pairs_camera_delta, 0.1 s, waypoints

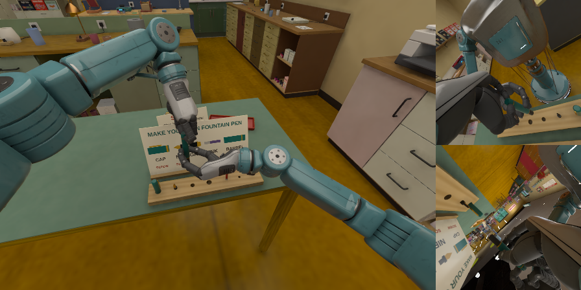R -80 20 483, -77 -45 44, -63 54 -56, 10, tips 16 35 125, 22 62 127, 5 60 129. L -80 -17 454, 0 72 69, -55 -57 60, 6, tips 18 -32 106, 18 -60 108, 6 -45 62. Base. Head -6 43. Camera 520, 0 -73 -68

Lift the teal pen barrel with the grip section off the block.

R: position x=+0 y=+0 z=+0 rotation rx=-0.3 ry=+0.2 rz=-0.1 grip=-10 thumb thumb_x=+0 thumb_y=+14 thumb_z=-5 index index_x=-1 index_y=-5 index_z=-1 middle middle_x=+0 middle_y=-9 middle_z=-3 | L: position x=-2 y=-15 z=-15 rotation rx=-0.3 ry=-0.1 rz=+0.0 grip=+3 thumb thumb_x=+0 thumb_y=+1 thumb_z=+0 index index_x=+0 index_y=-3 index_z=+0 middle middle_x=+0 middle_y=+0 middle_z=+0 | base forward=+0 left=+0 turn_left=+0.0 | head pan=+0.3 tilt=-0.3
